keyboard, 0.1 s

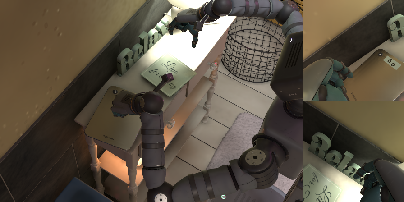R 132 1331 1137, -7 99 -8, -81 -1 59, 54, tips 15 -1 124, 16 92 125, 6 44 74, -10 40 66, -21 39 60. L -40 1330 833, 7 99 9, 81 -1 -59, 54, tips 15 1 124, 16 -93 125, 6 -44 74, -10 -40 67, -21 -39 59. Camera 1485, 2 84 55, 100 -2 0

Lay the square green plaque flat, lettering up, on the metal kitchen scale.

R> d3 f10 w2 k2 e1 j1 x4 thumb 0 -5 -1 index 0 5 -1 middle 1 0 1 L> d8 f10 w21 i2 e1 l1 x5 thumb 0 5 -1 index 0 -5 0 middle 1 0 1 ring 0 0 1
